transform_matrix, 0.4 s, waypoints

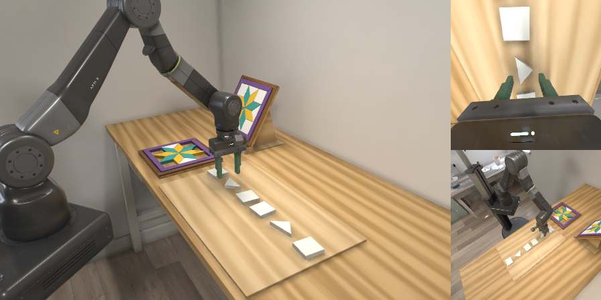R 533 -288 62, 0 1 -100, -78 63 0, 54. Base. Camera -387 -709 584, 83 39 -40, 41 -91 -4
matrix: -0.630 -0.777 0.001 0.533 -0.777 0.630 0.005 -0.288 -0.005 0.002 -1.000 0.062; gripper: 0.054
base: 0.000 0.000 0.000

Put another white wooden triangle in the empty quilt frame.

matrix: -0.602 -0.799 -0.002 0.531 -0.799 0.602 -0.002 -0.293 0.002 0.001 -1.000 0.048
